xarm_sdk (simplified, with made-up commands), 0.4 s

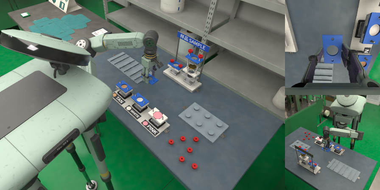R 618 -57 123, 1 0 -100, -99 16 -1, 53. Base. Camera -110 -538 899, 55 40 -73, 59 -81 0
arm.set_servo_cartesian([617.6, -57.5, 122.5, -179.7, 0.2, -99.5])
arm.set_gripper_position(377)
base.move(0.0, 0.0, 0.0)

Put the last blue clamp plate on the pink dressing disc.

arm.set_servo_cartesian([545.9, -129.8, 135.5, -180.1, -0.1, -100.6])
arm.set_gripper_position(330)
